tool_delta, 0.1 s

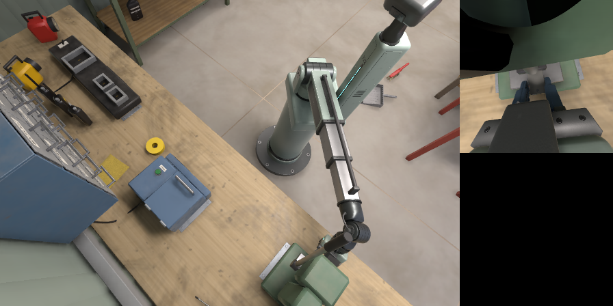R 362 1044 -20, -43 79 -45, -73 0 69, 34. Camera 2008, 3 92 39, 100 -3 0

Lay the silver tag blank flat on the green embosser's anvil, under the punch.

R500500500500500500518
